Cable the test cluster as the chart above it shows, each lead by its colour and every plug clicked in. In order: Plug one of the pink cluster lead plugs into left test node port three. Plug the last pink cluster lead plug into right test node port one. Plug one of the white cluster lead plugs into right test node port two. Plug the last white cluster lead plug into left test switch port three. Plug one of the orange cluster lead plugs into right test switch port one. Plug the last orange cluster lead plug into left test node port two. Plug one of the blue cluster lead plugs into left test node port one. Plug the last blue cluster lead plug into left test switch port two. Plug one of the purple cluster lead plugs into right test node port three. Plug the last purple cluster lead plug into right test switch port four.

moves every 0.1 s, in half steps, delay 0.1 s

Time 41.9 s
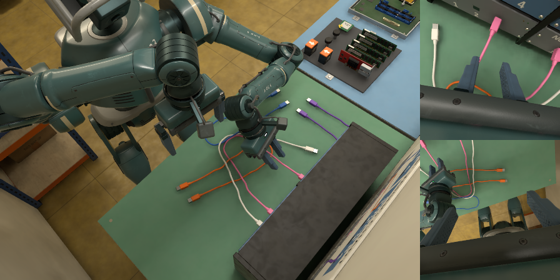C561 R480647335501600500419501441110e406608332 L533719356550581470449499414034e543698432

L557512588502482502500
L558520575500484500500
L556530558500486500500
L546534533502488500500
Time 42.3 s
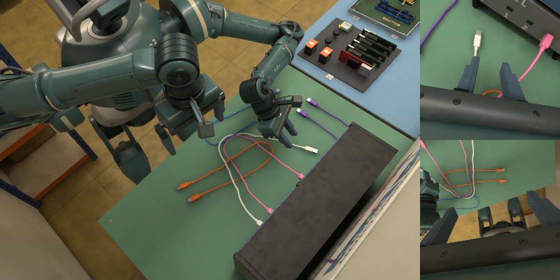C561 R480647335501600500419501441110e406607332 L544722370552582476459500409034e545696448

L532532510502492500500
L516524498500496500500
hold
hold
